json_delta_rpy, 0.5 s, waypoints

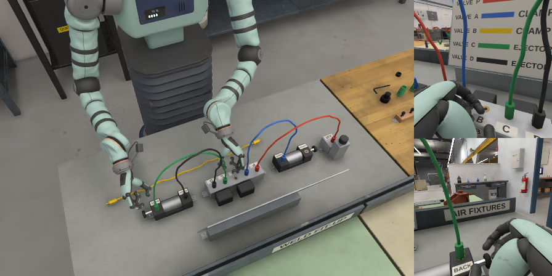R 553 -249 56, 55 54 -64, 76 -64 11, 15, tips 15 20 91, 14 59 92, 6 37 58. L 550 30 52, 49 -49 -72, -72 -69 -2, 11, tips 14 -22 91, 15 -55 91, 5 -37 56. Base. Camera 1047 -221 969, -57 20 -80, 37 93 -2

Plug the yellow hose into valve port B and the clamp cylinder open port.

{"right": {"position": {"x": -53.3, "y": -38.1, "z": 16.2}, "rotation": {"roll": -29.3, "pitch": 13.3, "yaw": 8.0}, "thumb": {"thumb_x": -0.2, "thumb_y": -0.6, "thumb_z": 0.2}, "index": {"index_x": -0.2, "index_y": 0.7, "index_z": -0.1}, "middle": {"middle_x": -1.0, "middle_y": -1.0, "middle_z": 4.8}}, "left": {"position": {"x": -60.7, "y": 46.7, "z": 17.2}, "rotation": {"roll": 26.7, "pitch": 14.5, "yaw": -8.9}, "grip": 0.13, "thumb": {"thumb_x": -0.4, "thumb_y": -0.4, "thumb_z": -0.1}, "index": {"index_x": -0.3, "index_y": -0.7, "index_z": -0.2}, "middle": {"middle_x": 0.0, "middle_y": 0.3, "middle_z": 6.3}}}
